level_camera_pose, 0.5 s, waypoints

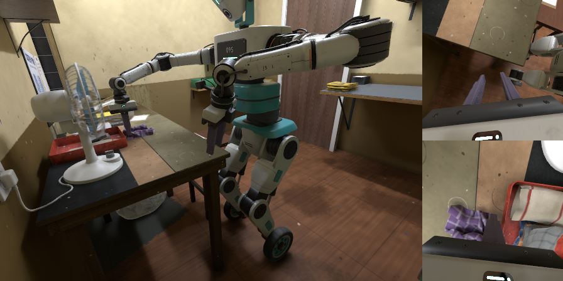R -464 345 1015, 0 100 0, -85 0 -53, 0. L -6 281 630, -17 94 29, 52 -16 84, 44. Base. Camera 1134, -2 38 93, 100 6 0
R384586504500600500415500447000 L499570407483594529552484584044 B500500500

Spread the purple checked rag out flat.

R383593504500600500415500447001
